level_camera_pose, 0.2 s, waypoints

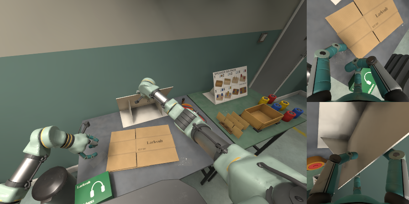R -47 527 696, -7 74 66, -27 -65 71, 51, tips 0 -8 144, 40 20 145, -43 20 146. L -292 593 336, 46 83 32, 88 -48 -1, 52, tips 0 -23 112, 35 -19 147, -34 -19 147. Base. Head -18 40. Camera 762, 0 65 76, 100 0 0
R488632424493574566473435571051t500500500i500500500m500500500 L427648334546583532588452499052t500500500i500500500m500500500 B500500500 E500500

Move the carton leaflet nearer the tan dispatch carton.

R488632424493574566473435571054t500473505i495500501m516500499 B500501499
